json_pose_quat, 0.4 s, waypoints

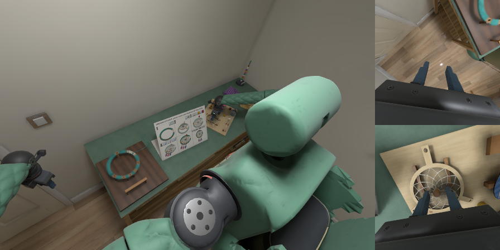R 620 -585 38, 0 0 -100, 40 -92 0, 40. L 585 594 286, 0 0 -100, -75 -66 0, 42. Base. Camera 62 371 1130, 43 -49 -76, -61 -78 16
{"right": {"position": [0.620, -0.585, 0.038], "rotation": [0.001, -0.979, -0.205, -0.001], "gripper": 0.040}, "left": {"position": [0.585, 0.594, 0.286], "rotation": [0.001, 0.911, -0.412, 0.001], "gripper": 0.042}, "base": [0.000, 0.000, 0.000]}

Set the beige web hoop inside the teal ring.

{"right": {"position": [0.619, -0.585, 0.038], "rotation": [0.001, -0.979, -0.205, 0.000], "gripper": 0.004}}
